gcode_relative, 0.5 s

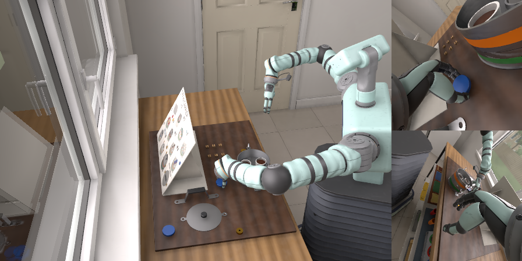R 429 -225 963, 1 0 -100, 8 100 0, 48, tips 13 9 105, 20 69 106, 5 69 105. L 557 180 830, 0 0 -100, -54 84 0, 43, tips 13 -12 104, 20 -68 105, 6 -67 105. Base. Camera 280 1259 1954, 26 -75 -61, -95 -30 -4

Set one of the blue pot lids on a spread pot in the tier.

T1 G91 G1 X0.0 Y0.0 Z0.0 A0.0 B0.0 C0.0 S47.6
T2 G91 G1 X-27.0 Y54.9 Z21.4 A0.0 B0.0 C0.0 S27.5
